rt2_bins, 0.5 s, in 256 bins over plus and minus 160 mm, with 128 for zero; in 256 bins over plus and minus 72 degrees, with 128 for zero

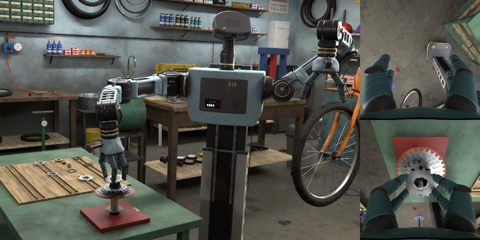R 573 -291 158, -10 9 -99, -67 -74 0, 48, tips 20 -32 131, 19 33 131, -19 33 131, -19 -33 131. L 353 369 444, 0 0 -100, 0 -100 0, 112, tips 19 66 131, 19 -66 131, -19 -66 131, -19 66 131. Base. Camera 1851 228 595, -96 -23 -17, -24 97 4

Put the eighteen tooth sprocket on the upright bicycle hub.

0 128 128 127 128 128 127 179 128 128 128 128 128 128 128 128 128 128 128 128 128 128 128 128 128 128 0 128 128 128 128 128 128 128 128 128 128 128 128 128 128 128
